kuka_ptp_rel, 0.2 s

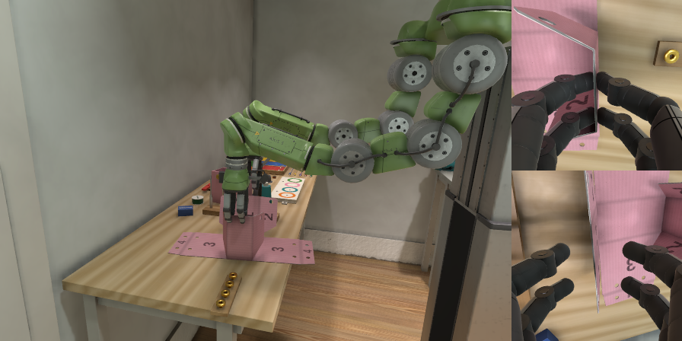R joints -1 9 57 42 70 -135 -33, 579 -107 158, 1 33 -95, 0 95 33, 45, tips 18 -31 146, 18 31 147, -18 31 147, -18 -30 146. L joints -10 14 45 47 51 -136 -29, 582 109 124, 0 0 -100, 0 100 0, 0, tips 19 4 145, 18 -7 145, -18 -5 146, -18 6 146. Torso joints 782. Base. Camera 403 958 487, 14 -96 -25, -99 -15 2

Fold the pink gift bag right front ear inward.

R: PTP_REL {A1 0.49, A2 5.20, A3 -7.45, A4 -1.94, A5 -1.36, A6 4.78, A7 -6.31}
R: GRIP(35.4)
R: SET_thumb({thumb_x 0.0, thumb_y 5.0, thumb_z 0.0})
R: SET_index({index_x 0.0, index_y -4.8, index_z 0.0})
R: SET_middle({middle_x 0.0, middle_y -5.7, middle_z 0.0})
R: SET_ring({ring_x 0.0, ring_y 5.3, ring_z 0.0})
L: PTP_REL {A1 0.00, A2 0.16, A3 -0.15, A4 -0.10, A5 -0.07, A6 0.09, A7 -0.06}
L: SET_thumb({thumb_x 0.1, thumb_y 26.1, thumb_z 18.0})
L: SET_index({index_x 0.0, index_y -39.9, index_z 32.9})
L: SET_middle({middle_x 0.0, middle_y -41.1, middle_z 34.0})
L: SET_ring({ring_x 0.0, ring_y 40.2, ring_z 33.1})
